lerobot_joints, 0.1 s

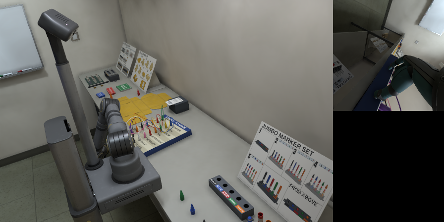R joints -78 70 27 103 46 -82 -100, 124 464 26, 91 9 -40, -10 99 0, 46, tips 12 -2 103, 13 77 105, 5 36 63. Torso joints 586. Base. Camera -123 -1073 981, 32 83 -45, 90 -42 -14
{"j1.pos": -78.5, "j2.pos": 70.3, "j3.pos": 26.7, "j4.pos": 102.6, "j5.pos": 46.4, "j6.pos": -82.4, "j7.pos": -99.7, "grip.pos": 57, "thumb_x.pos": 12.4, "thumb_y.pos": -2.3, "thumb_z.pos": 103.5, "index_x.pos": 12.9, "index_y.pos": 76.6, "index_z.pos": 104.9, "middle_x.pos": 5.3, "middle_y.pos": 36.4, "middle_z.pos": 62.5, "t1.pos": 586.4, "forward.pos": 0.0, "left.pos": 0.0, "turn_left.pos": 0.0}

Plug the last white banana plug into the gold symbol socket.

{"j1.pos": -76.9, "j2.pos": 70.6, "j3.pos": 25.2, "j4.pos": 99.8, "j5.pos": 45.4, "j6.pos": -79.2, "j7.pos": -100.8, "grip.pos": 60, "thumb_x.pos": 12.3, "thumb_y.pos": -2.4, "thumb_z.pos": 103.5, "index_x.pos": 12.6, "index_y.pos": 80.7, "index_z.pos": 104.5, "middle_x.pos": 5.3, "middle_y.pos": 36.7, "middle_z.pos": 62.0, "t1.pos": 586.3, "forward.pos": -0.3, "left.pos": -0.1, "turn_left.pos": 0.0}
